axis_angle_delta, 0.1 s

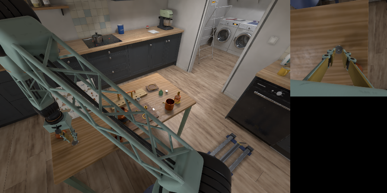R 715 375 65, 0 0 -100, 26 97 0, 29. Base. Camera 50 165 898, 61 -40 -68, -54 -84 0

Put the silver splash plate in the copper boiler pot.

position: 0.0 0.0 -1.4; rotation: 0.41 -0.90 0.16 0.1
base: 0.0 0.0 0.0
